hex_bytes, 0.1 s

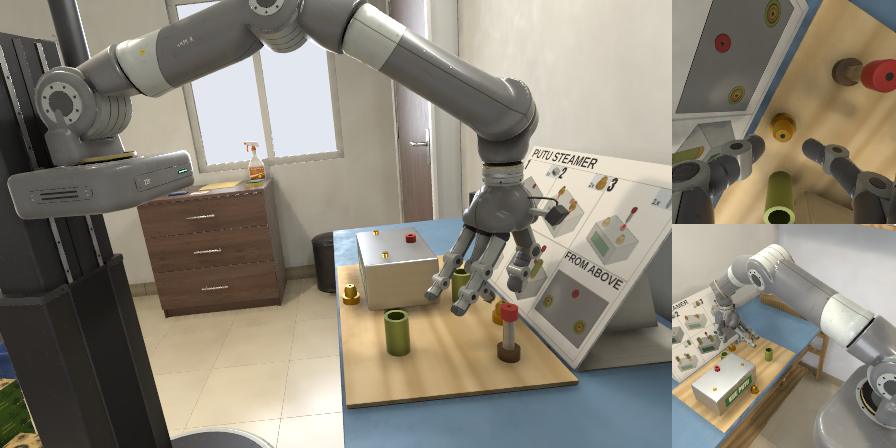R 248 304 613, 0 100 0, -89 0 -45, 37, tips 0 -32 176, 30 122 160, 0 29 178, -30 122 160. Base. Camera 1179, -3 26 96, 99 11 0

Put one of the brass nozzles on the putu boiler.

8147FF878800800800C0D800800800800800800800800800800800800800800800
